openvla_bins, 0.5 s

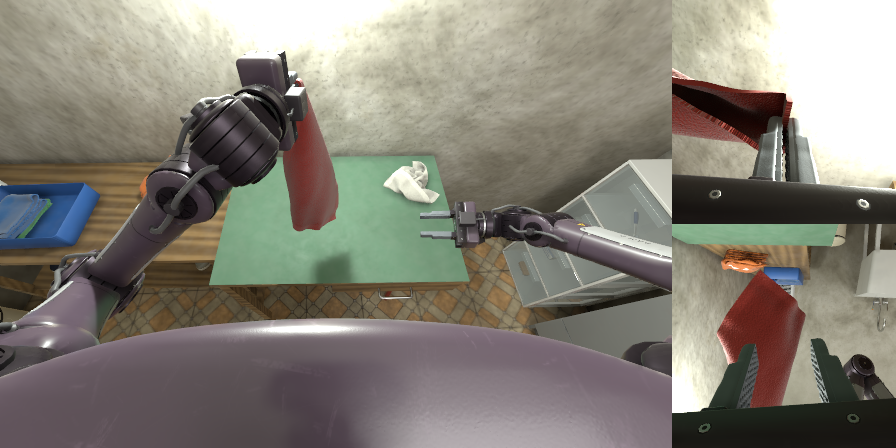R 237 3 667, -96 1 29, -11 92 -37, 42. L -73 -225 398, 13 -70 70, -4 -71 -70, 3. Base. Head 0 60. Camera 854, 0 -50 -87

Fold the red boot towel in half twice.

128 128 128 128 128 128 98 130 129 130 155 133 137 1 128 128 128 128 128
